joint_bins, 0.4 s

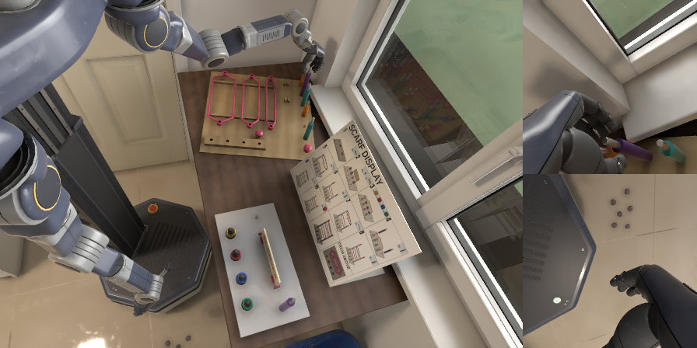R joints 75 0 -71 18 -14 -38 30, 66 -224 464, -81 12 -58, 50 -38 -78, 96, tips 15 -12 123, 21 106 124, 4 106 125, -13 107 122, -28 104 102. L joints 66 53 -35 46 30 -56 -4, 494 673 887, 0 -1 -100, -79 -61 1, 31, tips 15 -24 124, 21 -70 126, 4 -70 125, -12 -70 121, -28 -72 110. Torso joints 635. Base. Camera 425 -333 1656, -1 53 -85, 97 22 12

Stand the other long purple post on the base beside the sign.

128 128 128 128 128 128 128 255 128 128 128 128 128 128 128 128 128 128 128 128 128 128 128 124 123 129 115 128 143 123 82 128 128 128 128 128 128 128 128 128 128 128 128 128 128 128 128 128 128 128
